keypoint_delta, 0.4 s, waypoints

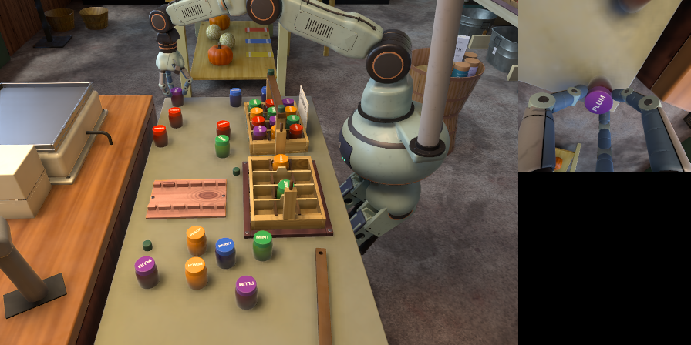R -295 662 1285, 0 100 0, -100 0 7, 37, tips 0 -37 146, 18 10 147, -19 11 147. Base. Camera 715, 1 63 78, 100 -1 0

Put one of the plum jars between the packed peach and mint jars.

R500493500483499503517499497t500503501i488496497m510495498
